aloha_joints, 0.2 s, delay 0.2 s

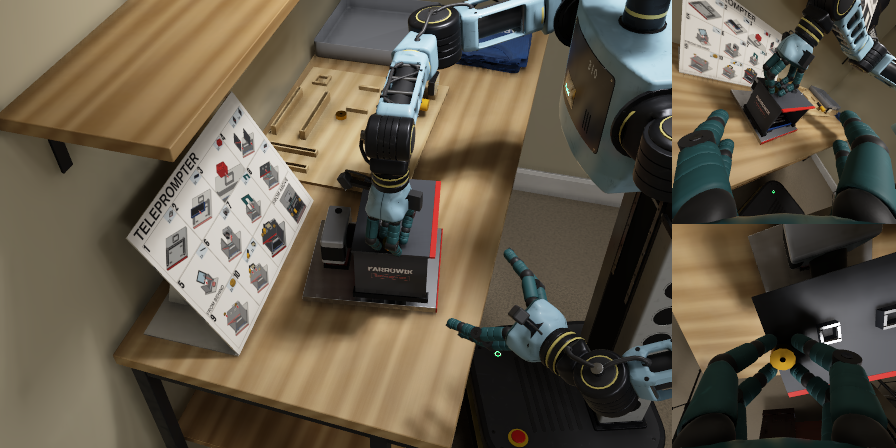R joints 84 -8 -88 67 83 -91 -169, 444 117 164, 0 0 -100, -44 -90 0, 14, tips 18 -15 131, 19 15 131, -19 15 131, -19 -15 131. L joints 87 124 -120 125 -13 54 -173, 314 292 214, 48 -85 -20, -68 -51 53, 112, tips 19 66 131, 19 -66 131, -19 -66 131, -19 66 131. Torso joints 704. Base. Camera 521 958 1024, 1 -72 -69, -100 3 -5
[1.516, 2.159, -2.091, 2.186, -0.227, 0.937, -3.013, 1.00, 0.019, 0.066, 0.131, 0.019, -0.066, 0.131, -0.019, -0.066, 0.131, -0.019, 0.066, 0.131, 1.468, -0.134, -1.529, 1.175, 1.456, -1.580, -2.945, 0.12, 0.018, -0.015, 0.131, 0.019, 0.015, 0.131, -0.019, 0.015, 0.131, -0.019, -0.015, 0.131, 0.704, 0.000, 0.000, 0.000]

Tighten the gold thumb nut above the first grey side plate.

[1.516, 2.159, -2.090, 2.187, -0.227, 0.937, -3.013, 1.00, 0.019, 0.066, 0.131, 0.019, -0.066, 0.131, -0.019, -0.066, 0.131, -0.019, 0.065, 0.131, 1.472, -0.139, -1.525, 1.167, 1.459, -1.586, -2.934, 0.00, 0.018, -0.006, 0.131, 0.019, 0.007, 0.131, -0.019, 0.008, 0.131, -0.019, -0.007, 0.131, 0.704, 0.000, 0.000, 0.000]
